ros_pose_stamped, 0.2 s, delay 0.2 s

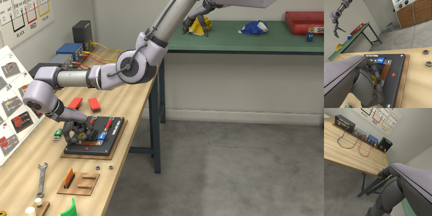R 408 -474 183, 0 0 -100, 100 0 0, 96, tips 15 -12 123, 26 105 124, 5 106 125, -16 106 122, -40 102 103. L 428 377 33, 0 1 -100, 30 95 1, 5, tips 16 -32 108, 22 -60 110, 5 -43 72, -11 -40 64, -27 -38 58. Base. Camera -372 1160 704, 46 -76 -46, -86 -50 -3
right_pose: {position: {x: 0.4078, y: -0.4736, z: 0.1832}, orientation: {x: -0.707, y: -0.707, z: -0.001, w: 0.001}}
right_gripper: {position: 0.0960}
right_thumb: {thumb_x: 0.0150, thumb_y: -0.0121, thumb_z: 0.1231}
right_index: {index_x: 0.0259, index_y: 0.1054, index_z: 0.1244}
right_middle: {middle_x: 0.0050, middle_y: 0.1063, middle_z: 0.1253}
right_ring: {ring_x: -0.0161, ring_y: 0.1062, ring_z: 0.1217}
right_little: {little_x: -0.0397, little_y: 0.1020, little_z: 0.1032}
left_pose: {position: {x: 0.4276, y: 0.3766, z: 0.0328}, orientation: {x: -0.154, y: -0.988, z: -0.004, w: 0.003}}
left_gripper: {position: 0.0050}
left_thumb: {thumb_x: 0.0158, thumb_y: -0.0316, thumb_z: 0.1082}
left_index: {index_x: 0.0221, index_y: -0.0600, index_z: 0.1095}
left_middle: {middle_x: 0.0050, middle_y: -0.0432, middle_z: 0.0716}
left_ring: {ring_x: -0.0114, ring_y: -0.0401, ring_z: 0.0638}
left_little: {little_x: -0.0271, little_y: -0.0379, little_z: 0.0578}
base: {forward: 0.0000, left: 0.0000, turn_left: 0.000}

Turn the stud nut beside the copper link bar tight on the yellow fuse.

right_pose: {position: {x: 0.4076, y: -0.4741, z: 0.1832}, orientation: {x: -0.707, y: -0.707, z: 0.000, w: 0.000}}
left_pose: {position: {x: 0.4282, y: 0.3786, z: 0.0329}, orientation: {x: 0.331, y: -0.944, z: 0.000, w: 0.003}}
left_gripper: {position: 0.0043}
left_thumb: {thumb_x: 0.0157, thumb_y: -0.0319, thumb_z: 0.1082}
left_index: {index_x: 0.0217, index_y: -0.0605, index_z: 0.1095}
left_middle: {middle_x: 0.0050, middle_y: -0.0433, middle_z: 0.0730}
left_ring: {ring_x: -0.0113, ring_y: -0.0400, ring_z: 0.0660}
left_little: {little_x: -0.0271, little_y: -0.0379, little_z: 0.0593}
base: {forward: 0.0001, left: 0.0000, turn_left: 0.000}
